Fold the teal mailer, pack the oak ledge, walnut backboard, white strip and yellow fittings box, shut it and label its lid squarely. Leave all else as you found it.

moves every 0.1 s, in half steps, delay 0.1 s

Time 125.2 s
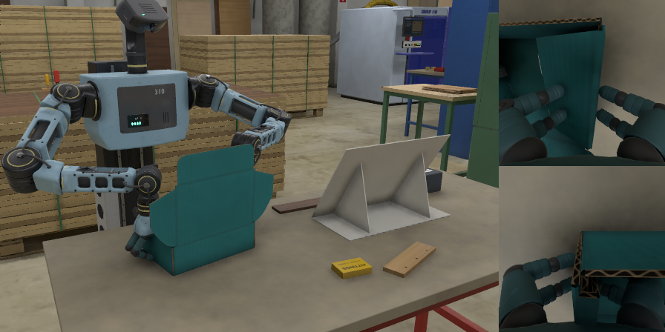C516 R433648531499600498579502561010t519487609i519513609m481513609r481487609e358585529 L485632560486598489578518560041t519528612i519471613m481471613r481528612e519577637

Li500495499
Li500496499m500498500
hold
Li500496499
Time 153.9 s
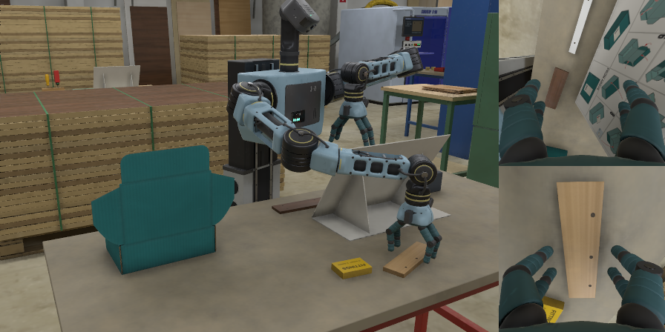C516 R604641528500600500573500432078t519454631i519548631m481546631r481454631e530576544 L583588625502600504574501432112t519566631i519434631m481434631r481566631e638528674

R499518502t500505500i500495500m500494500r500506500
Rt500505500i500495500m500494500r500505500
Rt500505500i500495500m500494500r500505500
Rt500505500i500495500m500495500r500505500
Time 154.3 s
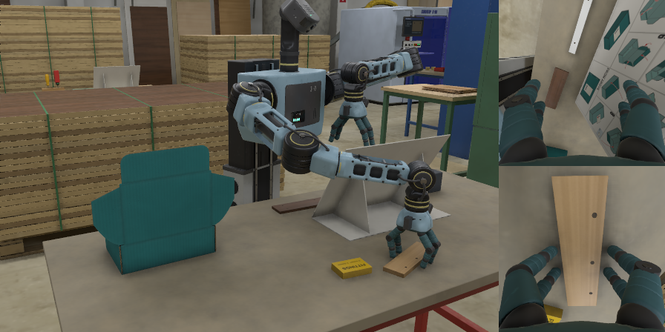C516 R604644528500600500573500432066t519460631i519542631m481540631r481460631e530577545 L583588625502600504574501432112t519566631i519434631m481434631r481566631e638528674

Rt500505500i500495500m500495500r500505500
Rt500505500i500495500m500495500r500505500
Rt500505500i500495500m500495500r500505500
Rt500505500i500495500m500495500r500505500
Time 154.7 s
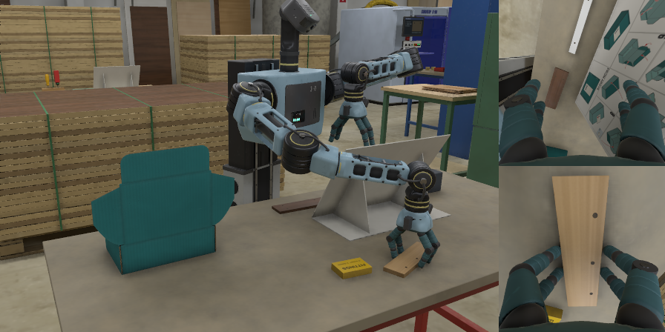C516 R604644528500600500573500432056t519465631i519537631m481535631r481465631e530577545 L583588625502600504574501432112t519566631i519434631m481434631r481566631e638528674

Rt500500499i500495500m500500501r500500501
Rt500501500i500499500m500499500r500501500
Rt500505499i500493499m500492499r500507499
Rt500510499i500487498m500486497r500515497
Rt500512498i500482497m500481496r500519496
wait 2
R497482501e500486496
R497462501
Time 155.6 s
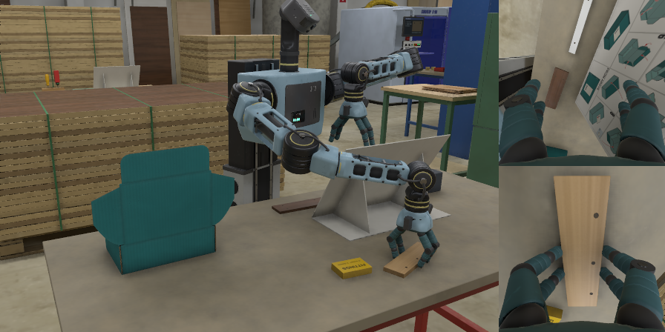C516 R604644528500600500573500432051t519467631i519534631m481534631r481467631e530576545 L583588625502600504574501432112t519566631i519434631m481434631r481566631e638528674

R497428501
R499398502
R497368501
R499344502
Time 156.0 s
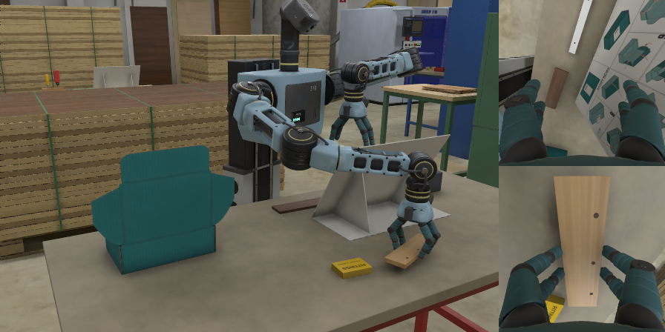C516 R605633528500600500573500432051t519467631i519534631m481534631r481467631e529571542 L583588625502600504574501432112t519566631i519434631m481434631r481566631e638528674

R495330506500500500500
R488326516500500496500e492430479
R473332538497498488500
R456344561496498480500
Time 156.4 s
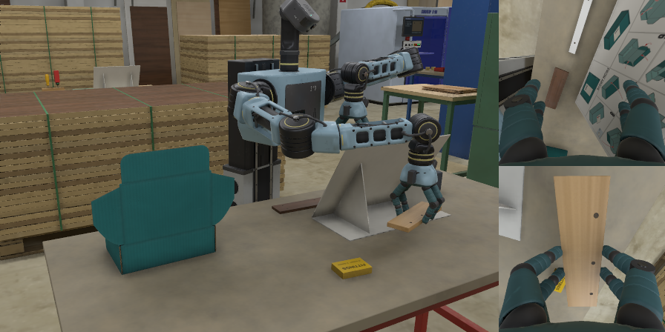C516 R604606529502600499573498432051t519467631i519534631m481534631r481467631e526561538 L583588625502600504574501432112t519566631i519434631m481434631r481566631e638528674

R438362586493498472500
R423376603492500465500
R416388613491500463500
R416392619492500461500
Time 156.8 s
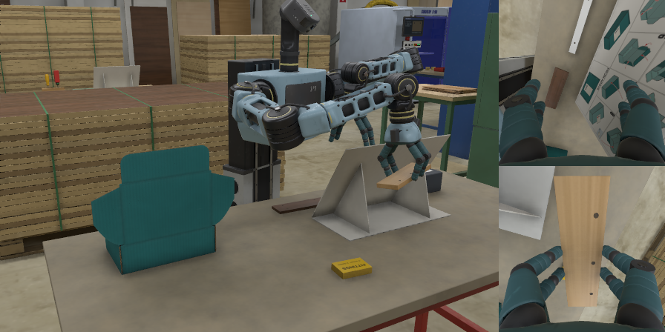C516 R597587540516599496573485433051t519467631i519534631m481534631r481467631e517558533 L583588625502600504574501432112t519566631i519434631m481434631r481566631e638528674

R415396621492498461500e441478485
R415396621492498461500e448466489
R416400619492498461500e451444492
R420402615493498464500e464434496
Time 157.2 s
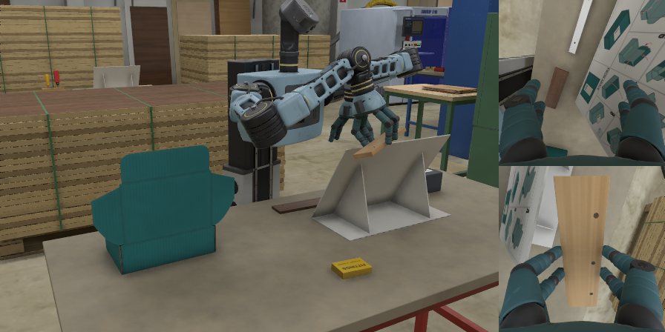C516 R582567560541591489566463435051t519467631i519534631m481534631r481467631e503553530 L583588625502600504574501432112t519566631i519434631m481434631r481566631e638529674

R430416602493498468500
R442430586495498473500
R459450560498498481500
R472466540499498488500
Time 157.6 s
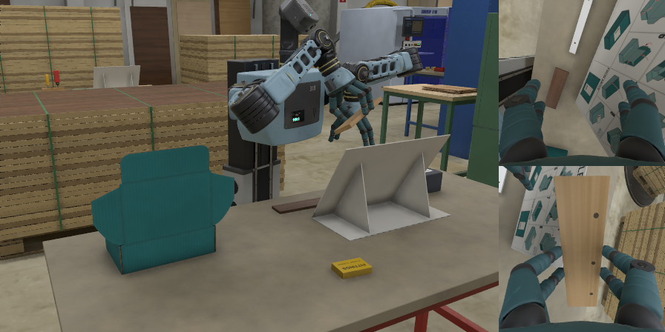C516 R573555575555582486559449437051t519467631i519534631m481534631r481467631e501546530 L583588625502600504574501432112t519566631i519434631m481434631r481566631e638528674

R485482522
hold
R497496507501500498500
hold
